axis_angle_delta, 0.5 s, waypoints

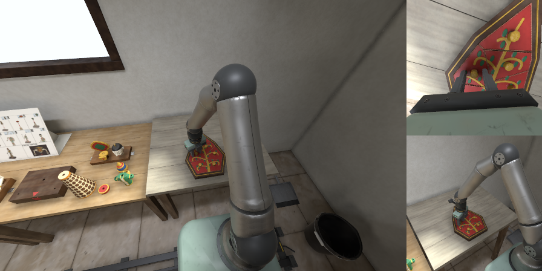R 487 98 42, 0 0 -100, 38 -92 0, 38. Camera 10 137 733, 65 -11 -75, -17 -99 0

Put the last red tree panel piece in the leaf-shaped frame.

position: 0.1 -3.4 13.3; rotation: 0.01 -0.01 1.00 0.5
